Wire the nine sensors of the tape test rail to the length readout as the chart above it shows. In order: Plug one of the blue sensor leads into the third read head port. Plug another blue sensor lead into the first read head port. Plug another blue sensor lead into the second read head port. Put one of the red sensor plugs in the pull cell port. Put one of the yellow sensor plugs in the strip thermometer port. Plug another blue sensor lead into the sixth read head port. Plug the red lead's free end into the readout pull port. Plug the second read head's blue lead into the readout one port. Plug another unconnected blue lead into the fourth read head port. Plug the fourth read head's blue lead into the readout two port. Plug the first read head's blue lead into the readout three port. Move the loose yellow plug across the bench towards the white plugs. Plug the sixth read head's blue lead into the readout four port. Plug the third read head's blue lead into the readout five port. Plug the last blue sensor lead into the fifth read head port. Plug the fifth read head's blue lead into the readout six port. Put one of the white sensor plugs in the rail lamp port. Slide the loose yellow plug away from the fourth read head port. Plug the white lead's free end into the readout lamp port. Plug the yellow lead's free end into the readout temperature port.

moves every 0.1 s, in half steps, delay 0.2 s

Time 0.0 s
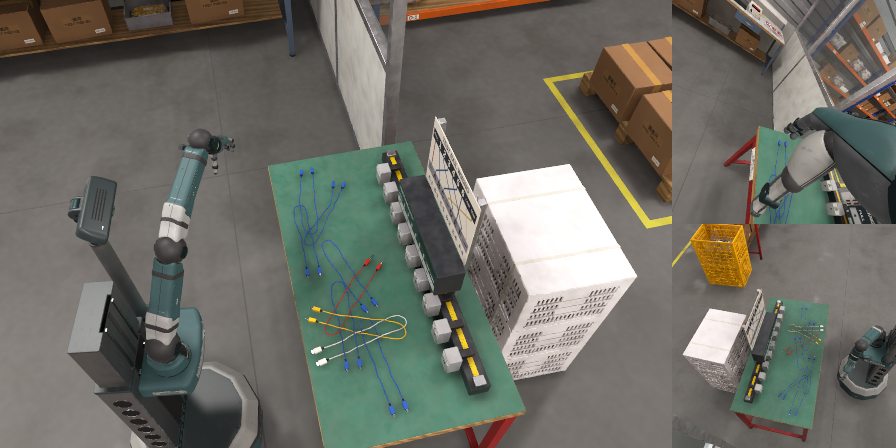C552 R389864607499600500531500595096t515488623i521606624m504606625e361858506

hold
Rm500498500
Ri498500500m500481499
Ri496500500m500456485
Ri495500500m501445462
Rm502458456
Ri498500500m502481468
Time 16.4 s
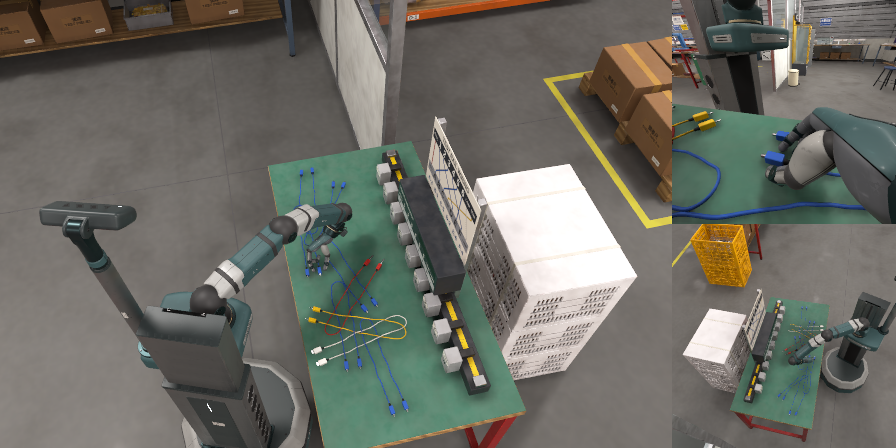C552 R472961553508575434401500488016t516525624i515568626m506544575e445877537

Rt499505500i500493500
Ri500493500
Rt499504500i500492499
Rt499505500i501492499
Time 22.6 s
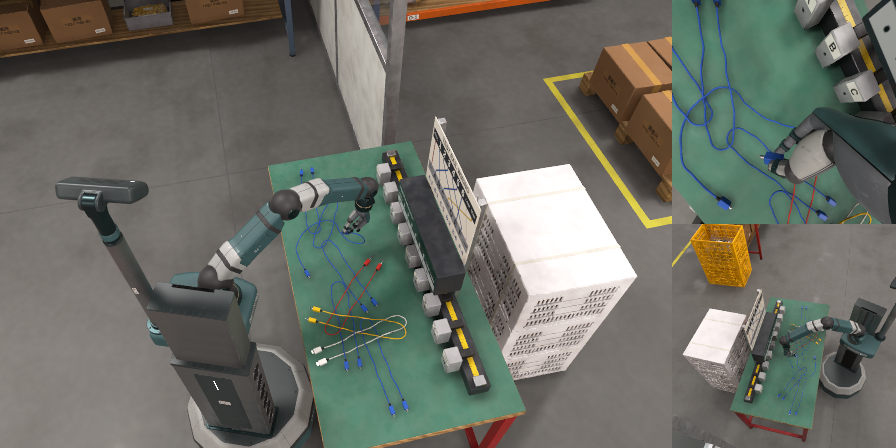C552 R501932582436567464560574530002t517534624i517557626m507545563e452841541

Rt503516495
hold
hold
hold
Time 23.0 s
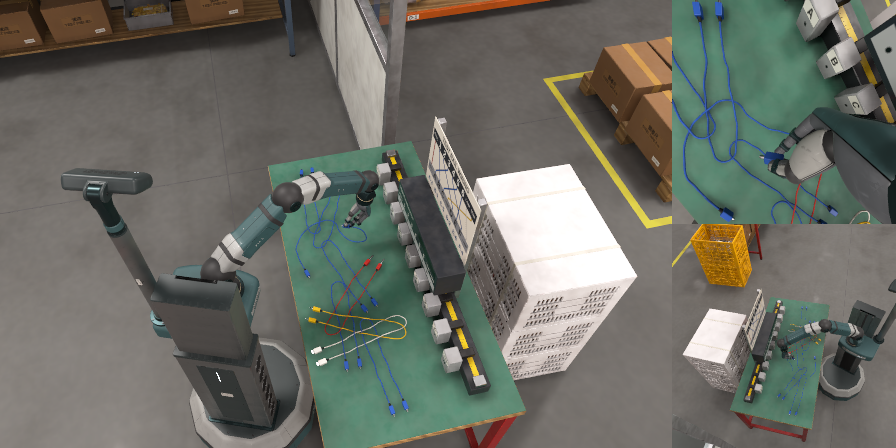C552 R501932583436568464560574530002t517533624i517557626m507545563e452841542

hold
R506502497500516494500
R511504495502532490500
R516504490502548484500
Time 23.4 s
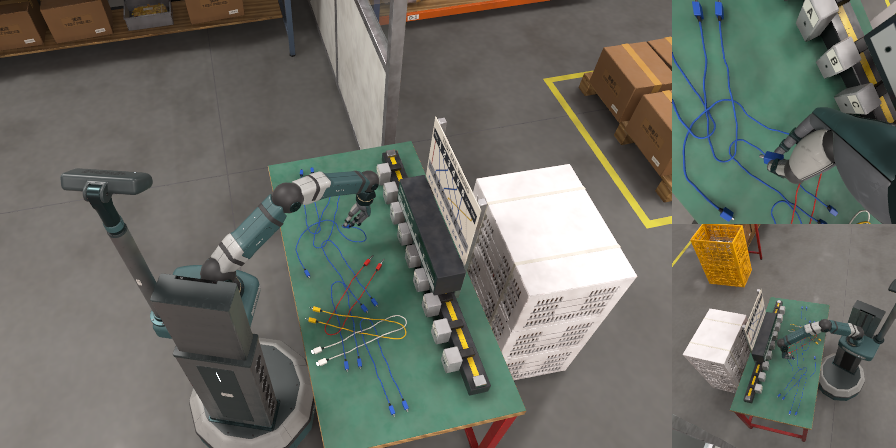C552 R502932583435568467562573528002t517533624i517557626m507545563e452841542

R517504489503562483500t503518494i502481492
R514504489505568482500t503521492i503478490
R512502489507568482500t503524490i503475488
R509500489510568482500t503528489i505473487
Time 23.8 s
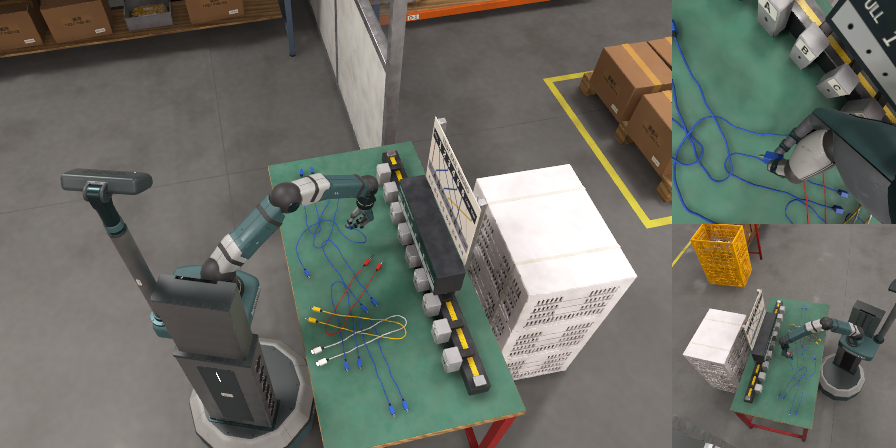C552 R505934582435576496576565500002t518533624i516556626m507545563e450835538

R507500487512568483500t502531487i506471485
R505500487513568485500t502533484i507468482
R505500487514568486500
R505500487517568486500
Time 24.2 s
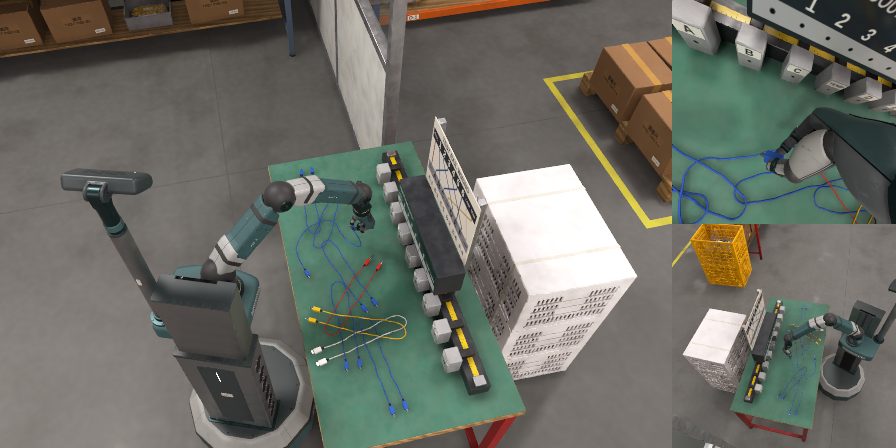C552 R507934581449582527576557470002t519534624i516556626m507545563e445827533

R505502487519566488500t501529487i506470484
R505504487520566489500t501532485i507467482
R506506489523566489500t500529487i506469484
R510506490526566492500t499522491i505475489m500500499
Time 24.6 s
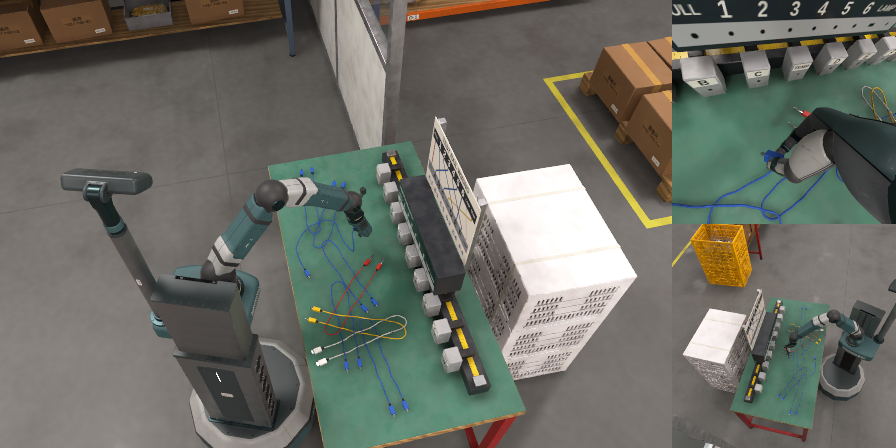C552 R510934580481579559557557441001t519534624i516556626m507545563e441822529

R514510492527564493500t499523491
R520516495530564494500t499520493i504478491
R527522496531564495500t500523491i505474488
R547538502533562496500t501526489i506471486m500500501
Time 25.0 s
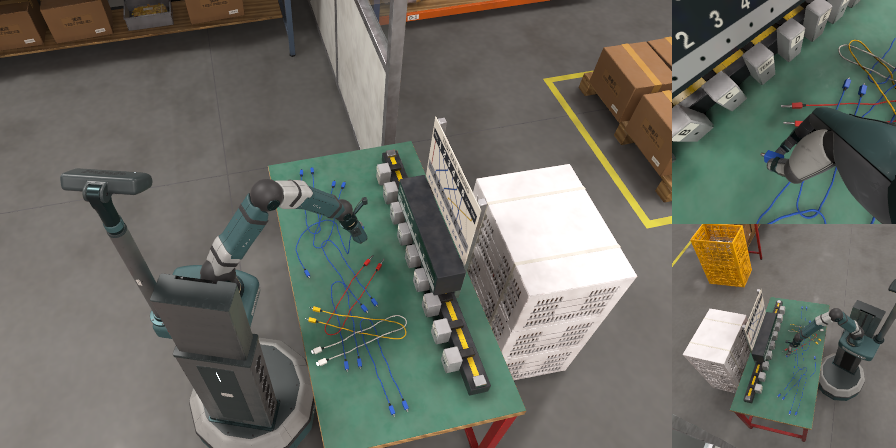C552 R513936579513568573533566433002t518534624i516557626m507545562e439821528

R568554507531556495500t501530487i506469484
R582566510523542498500t501532485i507466481
R580568512514526497500
R563556508507514499500
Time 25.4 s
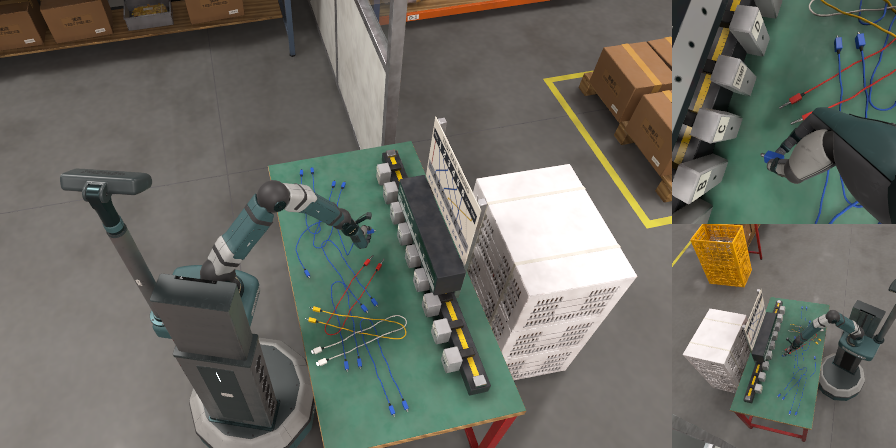C552 R528946581547549573506581442001t518534624i516556626m507545563e448830533

R542538504
R525522501
R514512500t500529487i506469484
R508506500t499522492i505475489m500500499
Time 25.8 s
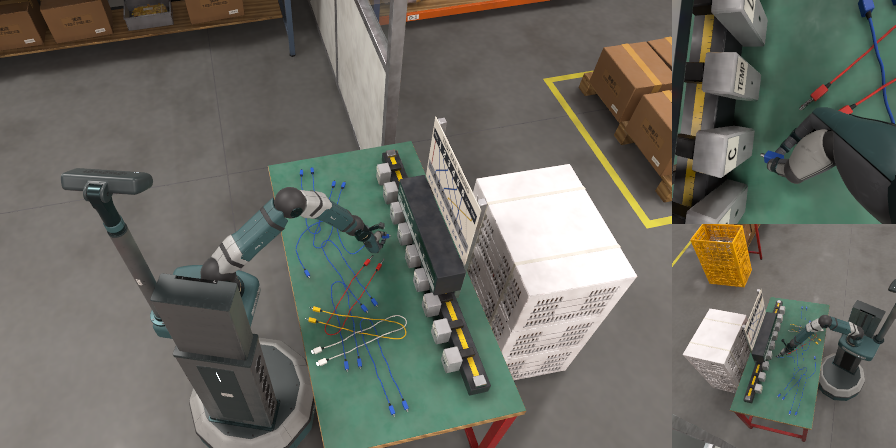C552 R537954583552547572502583444001t518534624i516556626m507545563e456841535

R506504500t497515495i503483493
R501502499500500500500i503482493
R500500500
Rt500516495
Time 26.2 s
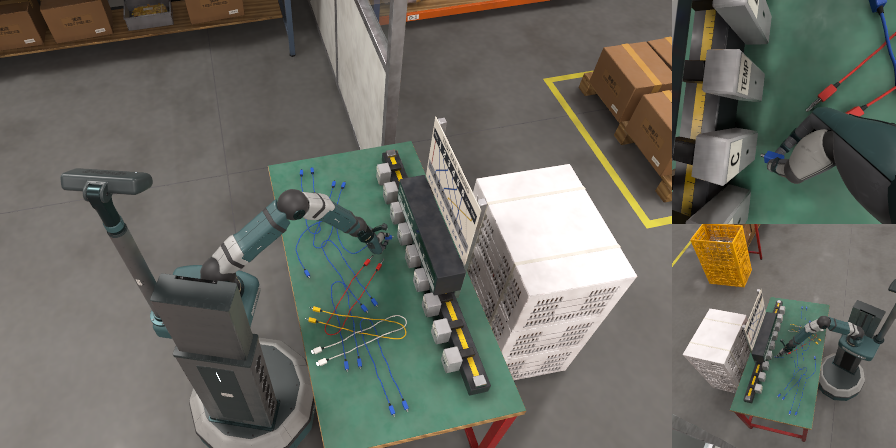C552 R539956583552547571503583444002t517533624i516556626m507545562e457842536

hold
hold
R509502497502500493500
R516502496505498487500
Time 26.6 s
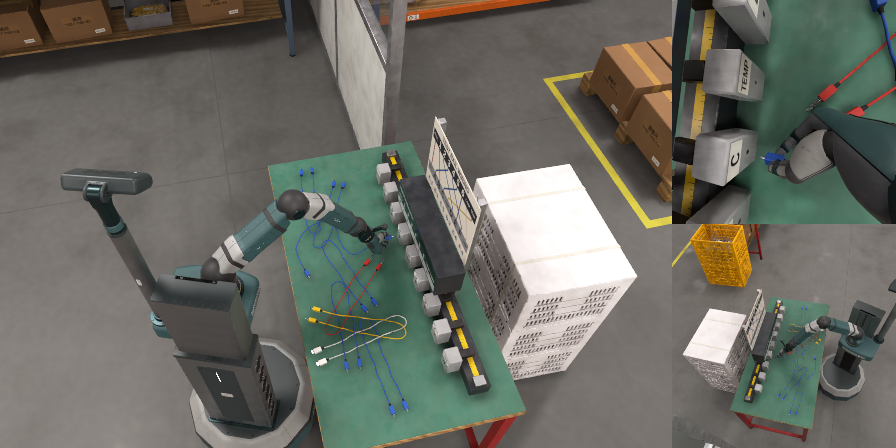C552 R539956583552547571502583444003t515533625i516556626m507545562e457842536

R520500498503498489500
R518498502
R517498503
R517500503
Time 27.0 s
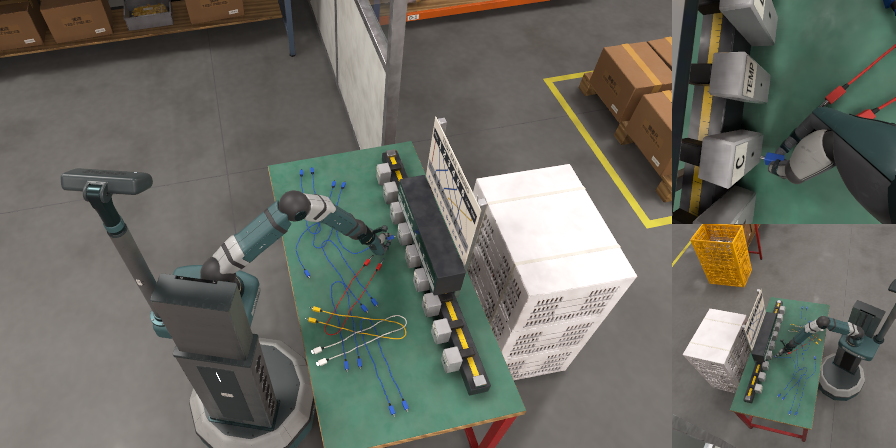C552 R542956583554542573508584446003t515533625i516556626m507545562e458844535

R513500502
R510498502
hold
Rt502520493i504480492m500500501
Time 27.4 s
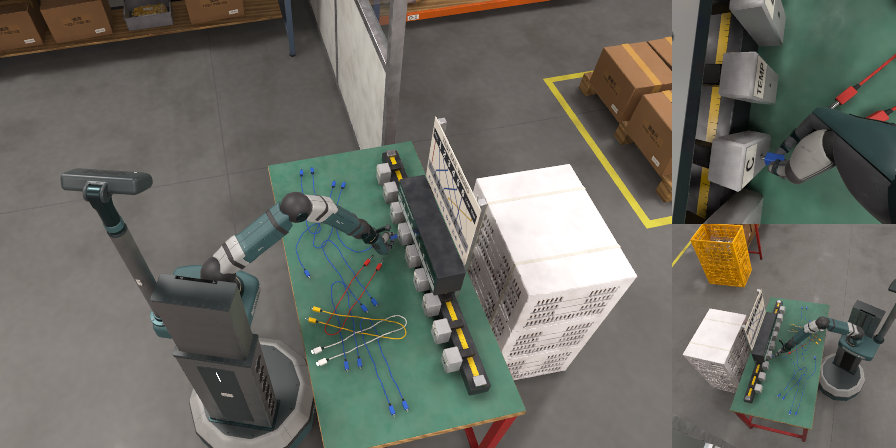C552 R545956583554542573508583446003t515533625i516556626m507545562e459845535

R504498502t503523491i505477489
Rt503526489i505474487
Rt504529487i506471485
Rt504531486i507468483
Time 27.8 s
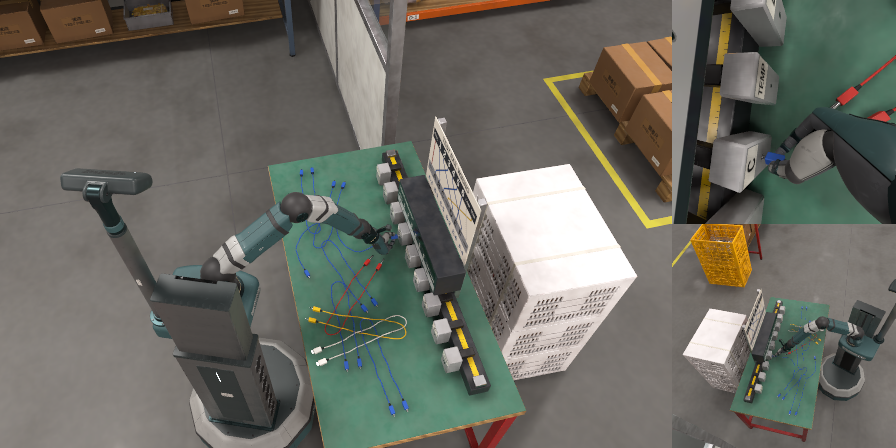C552 R545956583554542573508583446002t515534624i516556626m507545563e459845535

R504498502t504534484i507465480
R508496503t505535483i508464479
R513496505
R515494507i508463479
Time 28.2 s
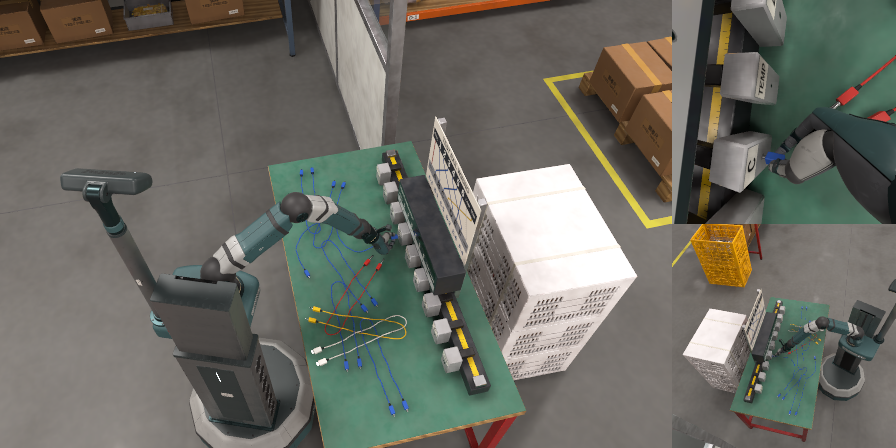C552 R545956583554542573508583445001t515534624i516556626m507545563e459845535

R518494510
R521494510
R521492510
R517494509
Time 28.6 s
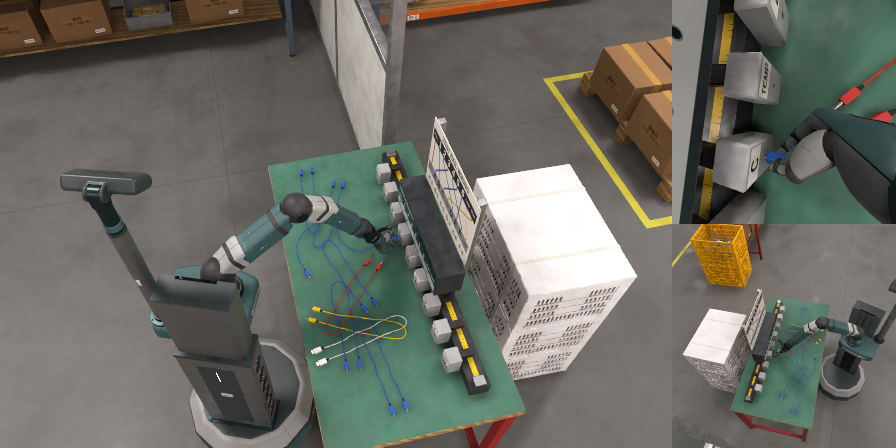C552 R547955584554543572508583445001t515535624i516557626m507545563e460846536

hold
hold
R507496504t502518493i504479491
R500498500t501500500i500499500
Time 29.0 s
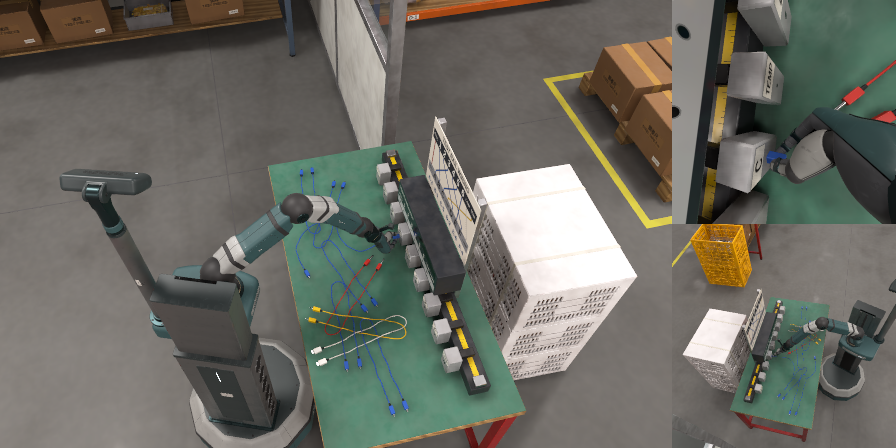C552 R547955584554543572507583445000t515536624i516558626m507545563e460846536

R500500500t500498500i500502500
Rt500496500i499504500
R501500499500500500500t500490500i499510499m500500502
R499498499t500490500i499510498m500501504
